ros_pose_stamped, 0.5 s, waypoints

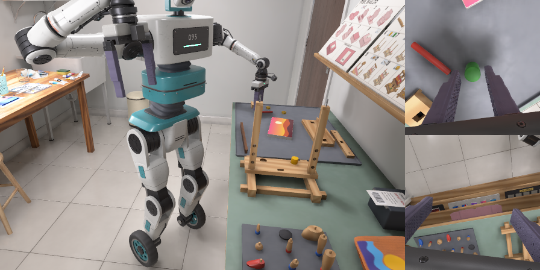R 313 -394 1149, 14 3 -99, -26 97 0, 128. L 160 551 800, 0 0 -100, 9 -100 0, 40. Base. Camera 961 -850 1379, -59 68 -44, 74 67 3
right_pose: {position: {x: 0.3132, y: -0.3939, z: 1.1492}, orientation: {x: -0.130, y: 0.989, z: 0.008, w: 0.070}}
right_gripper: {position: 0.1280}
left_pose: {position: {x: 0.1600, y: 0.5512, z: 0.8005}, orientation: {x: 0.999, y: 0.045, z: 0.000, w: 0.001}}
left_gripper: {position: 0.0397}
base: {forward: 0.0000, left: 0.0000, turn_left: 0.000}

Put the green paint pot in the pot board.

right_pose: {position: {x: 0.3132, y: -0.3942, z: 1.1490}, orientation: {x: -0.130, y: 0.989, z: 0.008, w: 0.070}}
left_pose: {position: {x: 0.1597, y: 0.5512, z: 0.7831}, orientation: {x: 0.999, y: 0.045, z: 0.001, w: 0.001}}
base: {forward: 0.0000, left: -0.0001, turn_left: 0.000}
